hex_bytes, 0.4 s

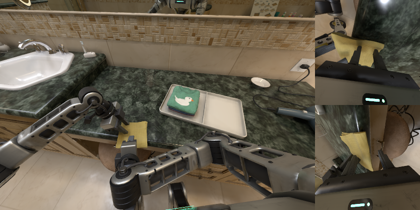R -106 451 176, -16 69 71, 4 72 -69, 61. L -148 445 262, 34 94 1, -3 0 100, 35. Base. Head -6 48. Camera 463, 0 74 67, 100 0 0

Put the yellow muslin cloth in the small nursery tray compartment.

8017B98808BC80E7E8715800800800800800800AE8800800800800800
